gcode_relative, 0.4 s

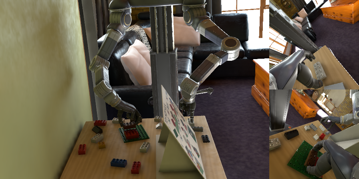R 472 -109 56, 0 0 -100, -42 91 0, 57, tips 15 11 124, 23 84 125, 6 84 125, -10 43 56, -22 42 51. L 350 194 46, -1 -1 -100, 99 16 -1, 76, tips 15 -1 124, 24 -92 125, 7 -92 125, -10 -40 66, -22 -39 60. Base. Camera 2009 310 777, -92 -22 -32, -21 97 -8

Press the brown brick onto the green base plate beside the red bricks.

T1 G91 G1 X-1.2 Y-1.3 Z-5.5 A0.0 B0.0 C0.0 S42.8
